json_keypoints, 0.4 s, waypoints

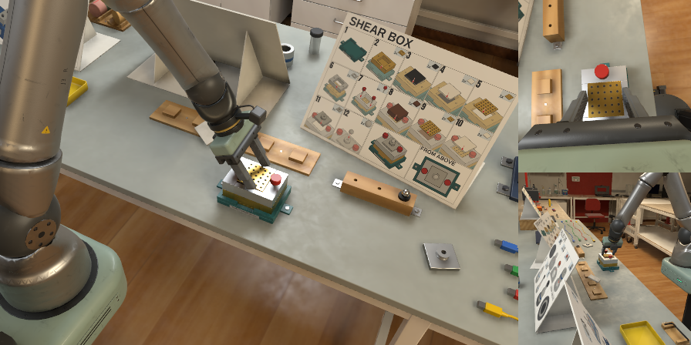R 422 -211 83, 5 -50 -86, -100 -1 -5, 59. Base. Camera -204 -481 802, 63 27 -73, 43 -90 5
{"arm": {"points": [416.4, -150.4, 186.7, 461.8, -210.3, 85.1, 382.9, -211.2, 81.1]}, "base": [0.0, 0.0, 0.000]}

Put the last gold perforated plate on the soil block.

{"arm": {"points": [423.2, -148.8, 183.0, 458.3, -210.7, 80.4, 389.1, -211.4, 80.5]}}
